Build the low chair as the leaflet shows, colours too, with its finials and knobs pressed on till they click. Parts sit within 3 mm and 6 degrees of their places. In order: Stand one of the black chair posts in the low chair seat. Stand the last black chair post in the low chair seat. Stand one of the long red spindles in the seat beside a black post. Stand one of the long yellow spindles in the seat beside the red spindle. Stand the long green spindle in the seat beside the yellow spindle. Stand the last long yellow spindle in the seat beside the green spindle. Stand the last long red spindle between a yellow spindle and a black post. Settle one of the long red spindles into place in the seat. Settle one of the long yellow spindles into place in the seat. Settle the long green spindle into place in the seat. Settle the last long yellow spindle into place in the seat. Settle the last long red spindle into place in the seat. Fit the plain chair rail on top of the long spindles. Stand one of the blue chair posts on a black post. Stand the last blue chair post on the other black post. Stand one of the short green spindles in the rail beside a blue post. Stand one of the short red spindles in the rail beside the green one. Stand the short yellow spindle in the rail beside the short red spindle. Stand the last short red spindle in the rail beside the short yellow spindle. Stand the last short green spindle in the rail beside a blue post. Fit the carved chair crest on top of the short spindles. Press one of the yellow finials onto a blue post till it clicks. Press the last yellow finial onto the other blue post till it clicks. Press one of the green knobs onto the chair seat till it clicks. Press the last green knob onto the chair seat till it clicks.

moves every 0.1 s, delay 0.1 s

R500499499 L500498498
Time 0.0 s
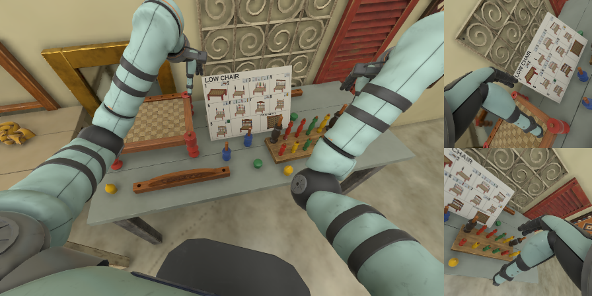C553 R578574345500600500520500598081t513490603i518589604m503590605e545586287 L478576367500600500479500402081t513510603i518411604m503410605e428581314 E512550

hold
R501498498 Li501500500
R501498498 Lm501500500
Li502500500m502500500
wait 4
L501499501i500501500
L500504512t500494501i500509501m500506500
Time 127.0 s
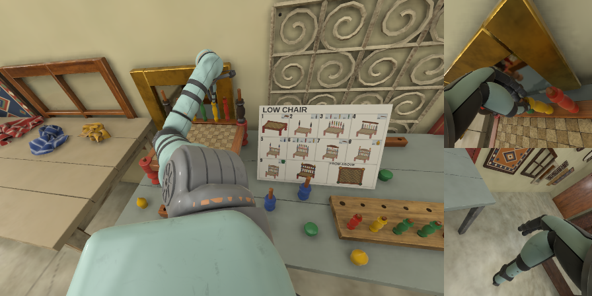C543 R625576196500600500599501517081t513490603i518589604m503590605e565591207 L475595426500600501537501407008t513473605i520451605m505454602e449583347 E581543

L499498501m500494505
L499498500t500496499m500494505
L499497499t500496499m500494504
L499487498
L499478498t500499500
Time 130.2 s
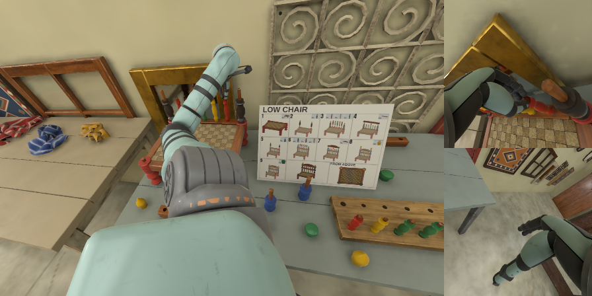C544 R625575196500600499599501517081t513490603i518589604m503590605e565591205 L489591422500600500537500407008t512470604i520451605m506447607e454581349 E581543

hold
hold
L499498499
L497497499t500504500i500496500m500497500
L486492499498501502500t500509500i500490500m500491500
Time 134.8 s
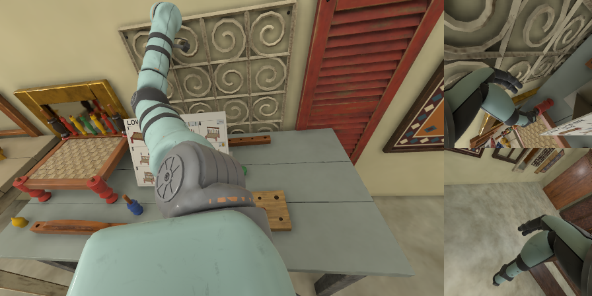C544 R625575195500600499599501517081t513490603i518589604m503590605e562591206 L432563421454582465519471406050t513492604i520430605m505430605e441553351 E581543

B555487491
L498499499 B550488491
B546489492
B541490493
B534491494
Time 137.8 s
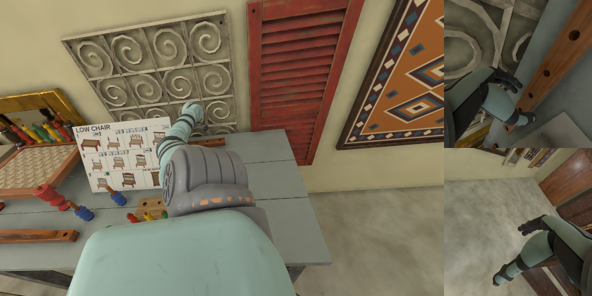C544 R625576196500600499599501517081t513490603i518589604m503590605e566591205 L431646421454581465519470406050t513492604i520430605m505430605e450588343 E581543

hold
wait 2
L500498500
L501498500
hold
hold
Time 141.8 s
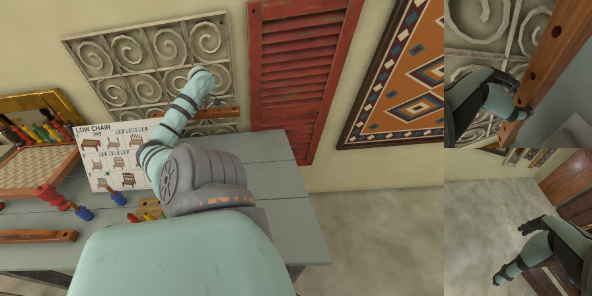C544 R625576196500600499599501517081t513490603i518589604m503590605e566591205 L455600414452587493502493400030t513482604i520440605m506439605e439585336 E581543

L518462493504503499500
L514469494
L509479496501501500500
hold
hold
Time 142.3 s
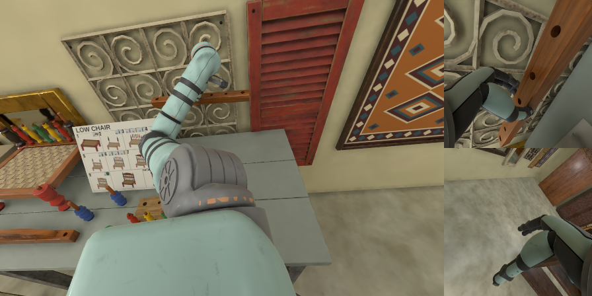C544 R625576196500600499599501517081t513490603i518589604m503590605e566591205 L464583412453588501497499400030t513482604i520440605m506439605e441580341 E581543

hold
hold
R499498498
R499492498e499494499 L499492498e497491500
R498483499e498487494 L499484498e495482501
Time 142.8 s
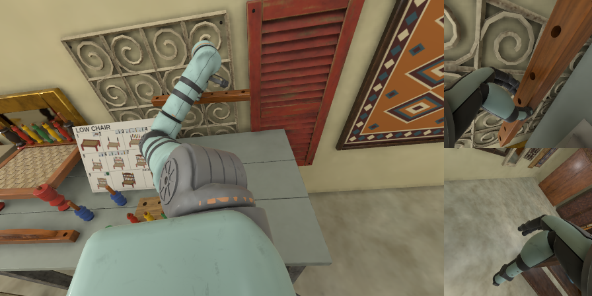C544 R625575195500600499599501517081t513490603i518589604m503590605e566591205 L464582412453588501497499400030t513482604i520440605m506439605e441580341 E581543

R497476499500500499500e498481489 L498476498501500499500e496477502
R498473497e498479489 L498473498e497476503
R499475497e499478488 L499473498500500500500e499476504
R500479499e499482485 L500476499e500478504
R501484499e499487480 L501481499e500481502
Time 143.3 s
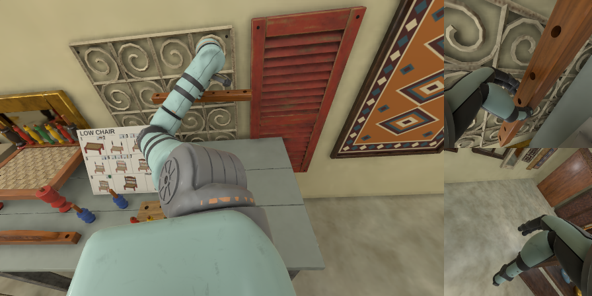C543 R631573196500600499599500516081t513490603i518589604m503590605e571591202 L470581413453588501497500400030t513482604i520440605m506439605e445580343 E581543

R501491499e498493474 L501487499e500486500
R500498498501500501500e498498482
hold
hold
L500497499
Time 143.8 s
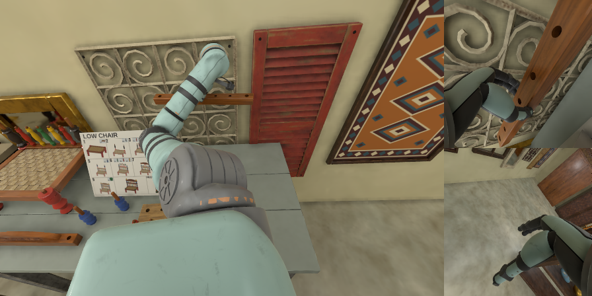C543 R634577197499600499599501516081t513490603i518589604m503590605e573594193 L473584413453588501497500400030t513482604i520440605m506439605e448580344 E581543

hold
hold
Lt499483496m499509498 B495501501
B488503502
L496498498500500500500 B480505503
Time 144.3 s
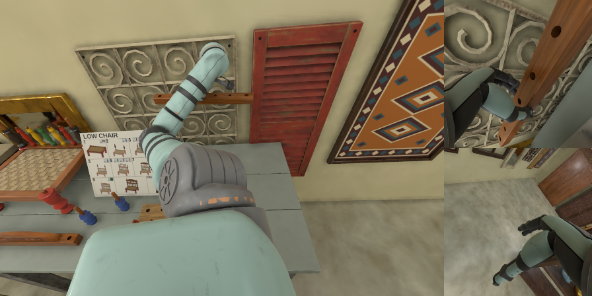C543 R633578197499600500599501516081t513490603i518589604m503590605e572594194 L473584413453588501497500400030t513482604i520440605m506439605e447580344 E581543

R494495500 L494498499 B474506504
B468507505
B462509506
B456510507
B451511508
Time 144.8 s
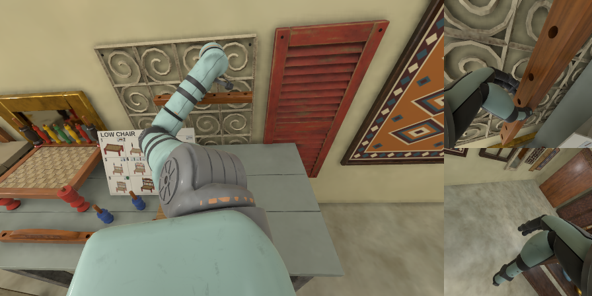C543 R633577197499600500599501516081t513490603i518589604m503590605e574593194 L472584413453588501497500400030t512482604i520440605m505439606e449580343 E581543

B446512509
B442513509
B439514510
Lt502484496 B436515510
B433515511
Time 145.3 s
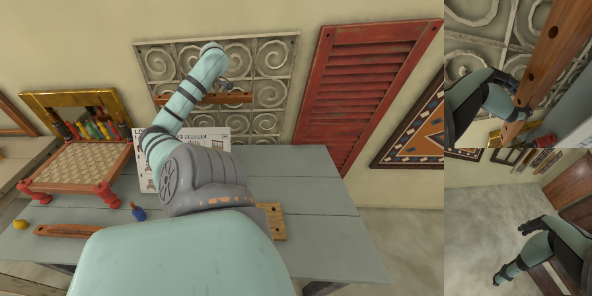C543 R633577197499600500599501516081t513490603i518589604m503590605e576593194 L472584413453588501497500400030t512482604i520440605m505439606e451580343 E581543

B431515511
L499497498 B431516511
B431516511
B431516511
B432515511
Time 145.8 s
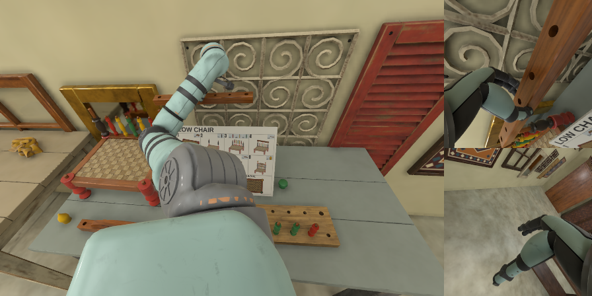C543 R634577197499600500599501516081t513490603i518589604m503590605e577594193 L473584413453588501497500400030t513482604i520440605m505439606e452580343 E581543

B435515510
B437514510
B440513510
B444513509
B448512508
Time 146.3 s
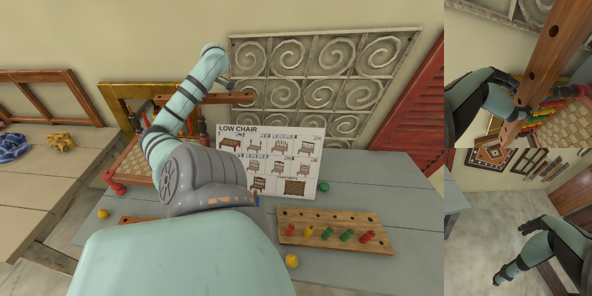C543 R634577197499600500599501516081t513490603i518589604m503590605e577594193 L473584413453588501497500400030t513482604i520440605m505439606e452580343 E581543

B453511507
B459510507
Lt499483496i500508499 B465508506
B471506505
B477505503
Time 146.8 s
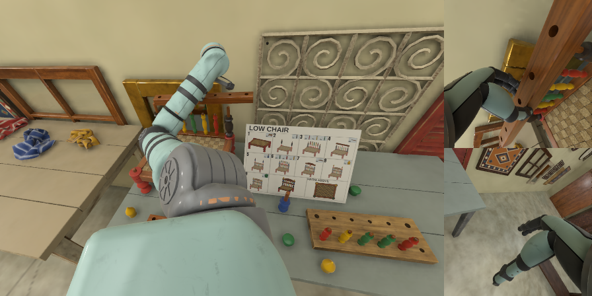C543 R634576197500600500599500516081t513490603i518589604m503590605e576594193 L473584413453588501497500400030t513482604i520440605m505439606e450580343 E581543

B483504502
B490502502
hold
hold
hold
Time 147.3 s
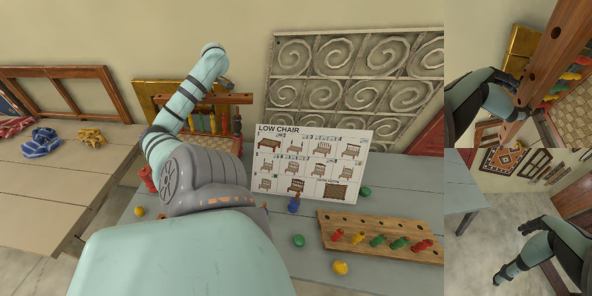C543 R634576197500600500599500516081t513490603i518589604m503590605e574594194 L473584413453588501497500400030t512482604i521440606m505439606e448580344 E581543

hold
Lt502483496i499508498
hold
hold
hold
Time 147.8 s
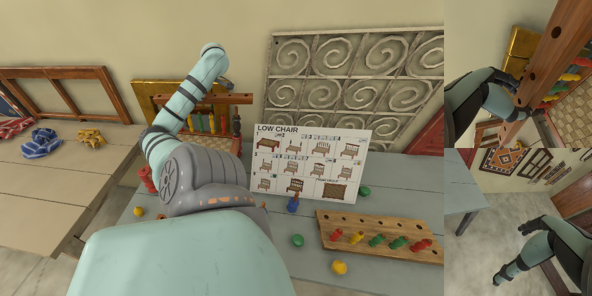C543 R634577197499600500599501516081t513490603i518589604m503590605e573593194 L473584413453588501497500400030t513482604i521440605m505439606e447580344 E581543

hold
L495490508
L489485518
L486492526
L485503529
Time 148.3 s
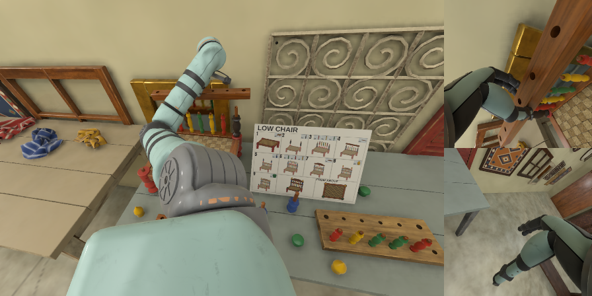C543 R634577197499600500599501516081t513490603i518589604m503590605e573594194 L470581419453588501497499400030t513482604i521440605m505439606e448578346 E581543

L487511524
L491514516
L495513507
L498511501
L499508499
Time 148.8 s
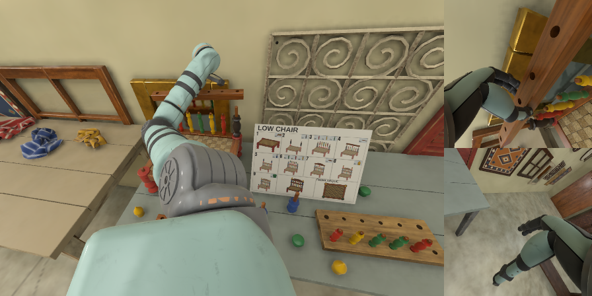C543 R634577197499600500599501516081t513490603i518589604m503590605e573593194 L465588429453588501497499400030t513482604i521440605m505439606e449576347 E581543

L499504499
L499501498
L499499498
hold
hold
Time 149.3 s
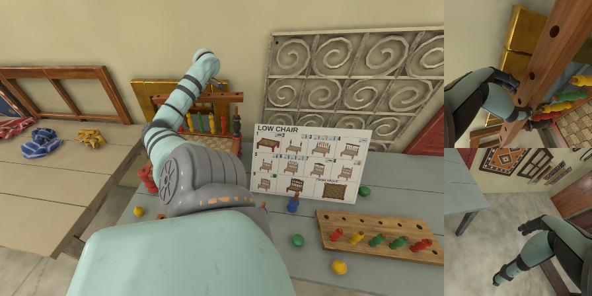C543 R634577197499600500599501516081t513490603i518589604m503590605e573594194 L465591429453588501497500400030t513482604i521440605m505439606e449578346 E581543

hold
hold
L499497498
hold
hold
L498498499499501501500
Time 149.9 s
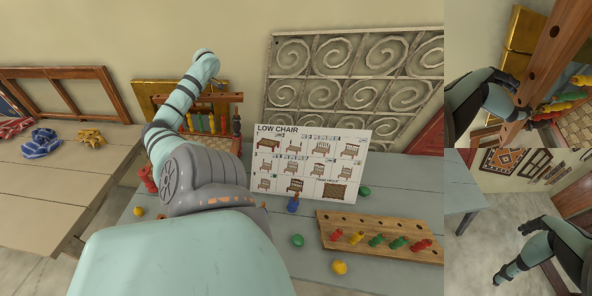C543 R634577197499600500599501516081t513490603i518589604m503590605e573594194 L465591429453588501497500400030t513482604i521440605m505439606e449578346 E581543

L498499499498502501500
L499500499498502501500
L499500499497502501500
L499499499497502501500
L499499499498502501500
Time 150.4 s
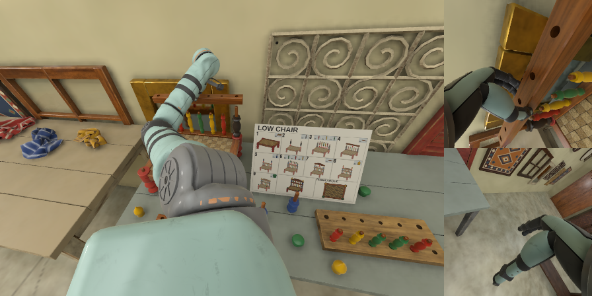C543 R634577197499600500599501516081t513490603i518589604m503590605e573594194 L465592429451587499493495400030t513482604i521440605m505439606e449577346 E581543

L499500499497502501500
L499499499497502501500
L499498499498502502500
L498498499498502502500
hold
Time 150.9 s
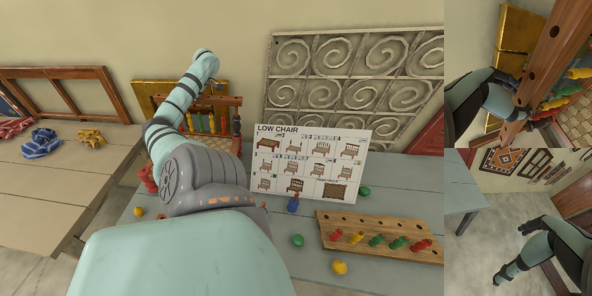C543 R634577197499600500599501516081t513490603i518589604m503590605e573594194 L464593429448586497490490401030t513482604i521440605m505439606e450576347 E581543

L499498498
hold
hold
hold
L500499499499500499500
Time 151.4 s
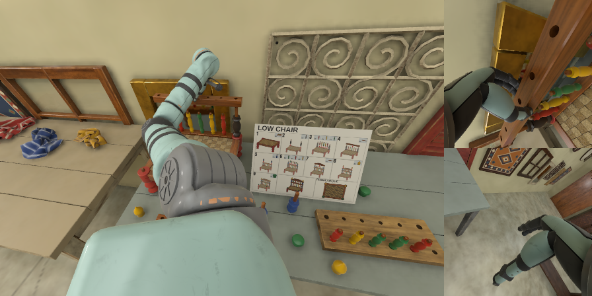C543 R634577197499600500599501516081t513490603i518589604m503590605e573594194 L464593429448585496489489401030t513482604i521440605m505439606e450576347 E581543

L500500499
L500500499
L500500498
L500501498500500499500
L500501499
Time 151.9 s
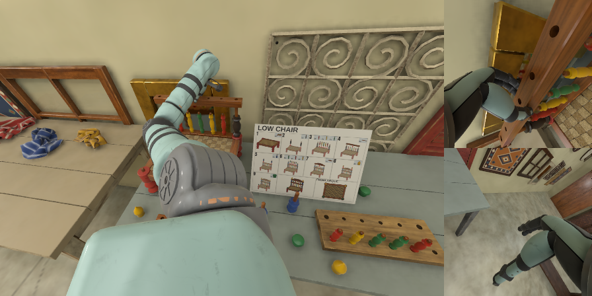C543 R634577197499600500599501516081t513490603i518589604m503590605e573594194 L464595429449586495489488401030t513482604i521440605m505439606e450576347 E581543

L500500499
L499501498
L499502498
L499501498
L499500498
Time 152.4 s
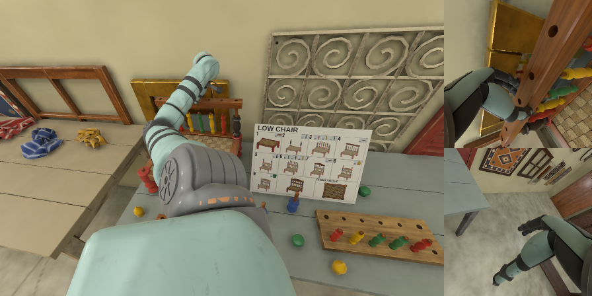C543 R634577197499600500599501516081t513490603i518589604m503590605e573594194 L464597429449586495489488401030t513482604i521440605m505439606e450577347 E581543

hold
hold
hold
L499503499500500501500
L499510499
L500512499500500501500
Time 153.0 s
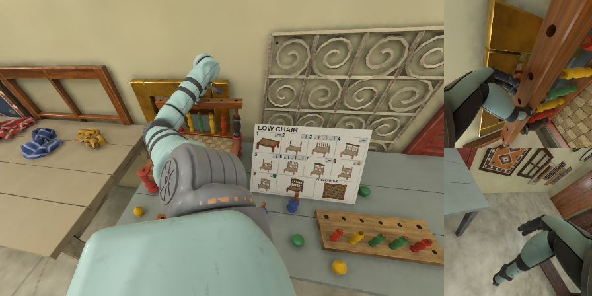C543 R634577197499600500599501516081t513490603i518589604m503590605e573593194 L464598429449586495489488401030t513482604i521440605m505439606e450577347 E581543

L499511498
L499508498
L499504498
L500502498
L500501499
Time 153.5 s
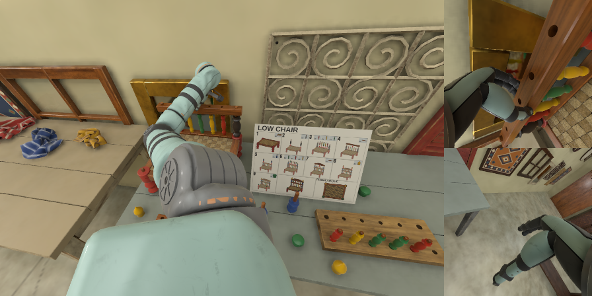C543 R634577197499600500599501516081t513490603i518589604m503590605e573593194 L464605429448585495489488401030t513482604i521440605m505439606e450580345 E581543

L499500499
hold
hold
hold
L500499498
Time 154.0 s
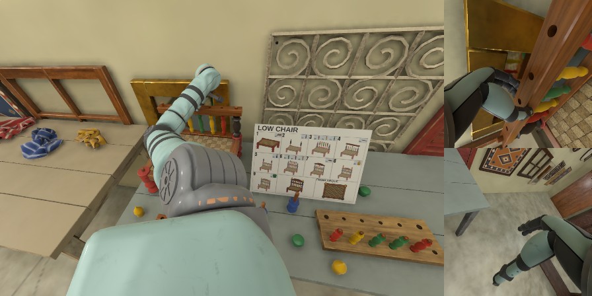C543 R634577197499600500599501516081t513490603i518589604m503590605e573594194 L464606429448585495489488401030t513482604i521440605m505439606e450580345 E581543

L500501499
L499502499
L499502499
hold
hold
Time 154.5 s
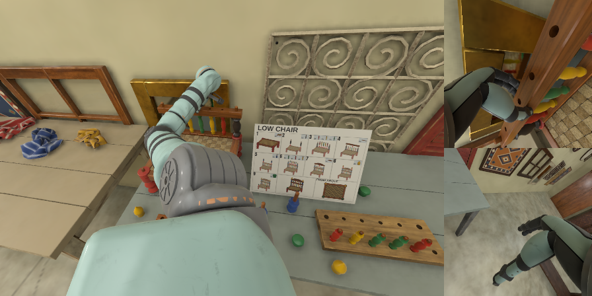C543 R634577197499600500599501516081t513490603i518589604m503590605e573594194 L464608430448585495489488401030t513482604i520440605m505439606e450581345 E581543

hold
L499499499t501488498i499507499m500507498
Lt500496499i500502499m500502499
Lt500501500i500499500m500499500
Lt500501500i500498500m500498500
L499498499t500501500i500498500m500498500
L499496499t500502500i500497500m500497500
L499486498t500505500i500495500m500494500
L499474498500501499500t500508500i500492500m500492500
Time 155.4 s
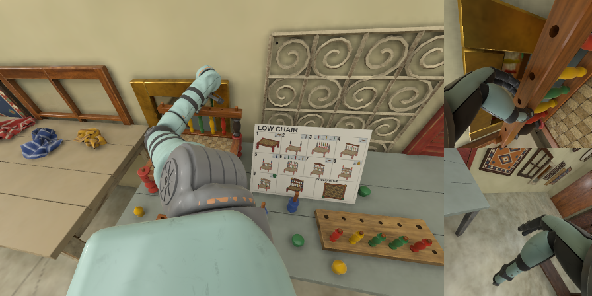C543 R634577197499600500599501516081t513490603i518589604m503590605e573594194 L464607430448585495489488401035t513484604i520437605m506437606e450581345 E581543

L501463496499503499500
L505457493499505498500t500504500
L515460483498507497500e496488502
L525469473498510497500
L532484467497511496500
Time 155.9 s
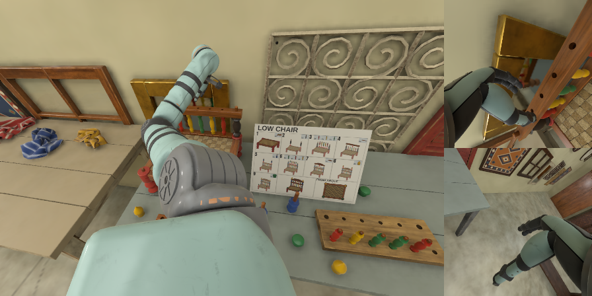C543 R634577197499600500599501516081t513490603i518589604m503590605e573593194 L468589426451587497481486403050t513492605i521430605m506429606e449575347 E581543

L535499463496511495500
L536510462496512495500
L536516463496513495500
L535519463495514494500
L535519463495515493500
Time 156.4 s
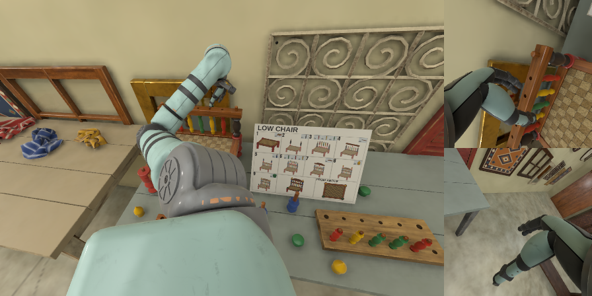C543 R634577197499600500599501516081t513490603i518589604m503590605e573593194 L487590408457590504458484410050t513492605i521429605m506429606e446579344 E581543

L536519463495515493500e502519491
L536519463495515493500e506520492
L536520463495515493500e507520492
L535520463495515494500e508521492
L535519463495516493500e511522492
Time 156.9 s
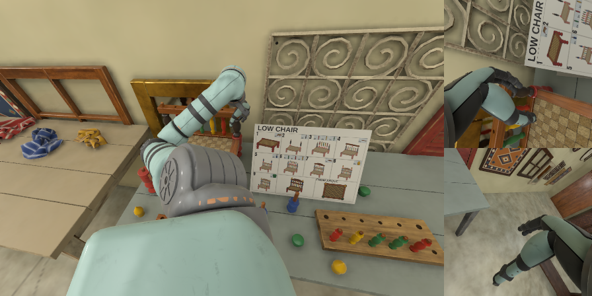C543 R634577197499600500599501516081t513490603i518589604m503590605e573594194 L507601389469595507433484427050t513492605i521429605m506429606e447588339 E581543

L536518463495516493500e512522491
L536519463496515493500e515522491
L536519463496515493500e516523490
L536519464495515494500e518524490
L536519464495514494500e520523489
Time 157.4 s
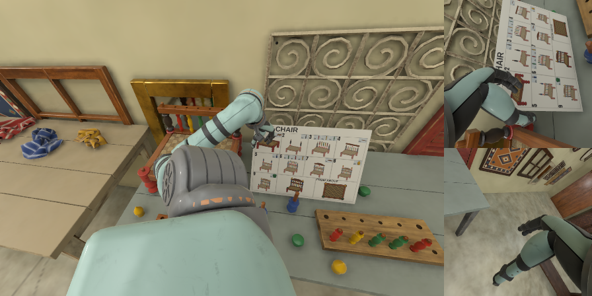C543 R634577197499600500599501516081t513490603i518589604m503590605e573593194 L528612369482598507414488451050t513492605i521429605m506429606e454600334 E581543

L536519463496514494500e521523487
L535519463497513494500e522522486
L534521465496512495500e522522483
L532524467496512495500
L526528473497510495500
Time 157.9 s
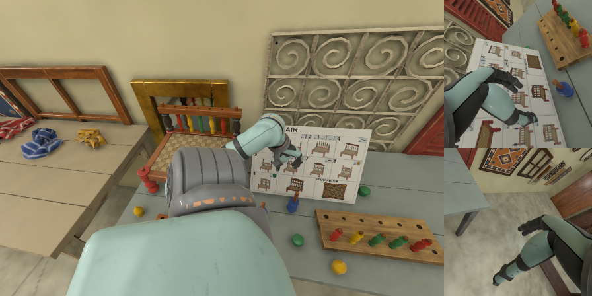C543 R634577197499600500599501516081t513490603i518589604m503590605e573593195 L548624350493600503403494475050t513492605i521429605m506429606e466612328 E581543

L518531480498508496500
L510528488498506497500
L504523494499504498500e501508484
L500512498
L499503499500501499500
